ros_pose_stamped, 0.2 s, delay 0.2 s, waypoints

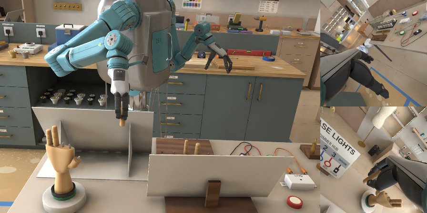R 241 -602 305, 0 0 -100, 44 -90 -1, 6, tips 15 34 124, 24 58 126, 6 53 124. L 370 176 278, 0 0 -100, -100 0 0, 96, tips 15 12 123, 21 -106 124, 4 -106 125. Base. Camera 645 -1321 686, -33 86 -39, 92 38 5
right_pose: {position: {x: 0.2408, y: -0.6016, z: 0.3050}, orientation: {x: -0.974, y: -0.226, z: 0.001, w: 0.002}}
right_gripper: {position: 0.0063}
right_thumb: {thumb_x: 0.0149, thumb_y: 0.0340, thumb_z: 0.1238}
right_index: {index_x: 0.0242, index_y: 0.0579, index_z: 0.1258}
right_middle: {middle_x: 0.0056, middle_y: 0.0526, middle_z: 0.1239}
left_pose: {position: {x: 0.3698, y: 0.1763, z: 0.2778}, orientation: {x: 0.707, y: -0.707, z: 0.000, w: 0.000}}
left_gripper: {position: 0.0960}
left_thumb: {thumb_x: 0.0151, thumb_y: 0.0120, thumb_z: 0.1231}
left_index: {index_x: 0.0212, index_y: -0.1057, index_z: 0.1242}
left_middle: {middle_x: 0.0041, middle_y: -0.1062, middle_z: 0.1253}
base: {forward: 0.0000, left: 0.0000, turn_left: 0.000}

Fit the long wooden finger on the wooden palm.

right_pose: {position: {x: 0.1505, y: -0.6850, z: 0.3045}, orientation: {x: -1.000, y: -0.004, z: 0.003, w: 0.000}}
right_gripper: {position: 0.0000}
right_thumb: {thumb_x: 0.0170, thumb_y: 0.0439, thumb_z: 0.1209}
right_index: {index_x: 0.0223, index_y: 0.0495, index_z: 0.1227}
right_middle: {middle_x: 0.0063, middle_y: 0.0501, middle_z: 0.1230}
left_pose: {position: {x: 0.3698, y: 0.1763, z: 0.2776}, orientation: {x: 0.707, y: -0.707, z: 0.000, w: 0.000}}
base: {forward: -0.0003, left: -0.0001, turn_left: 0.000}
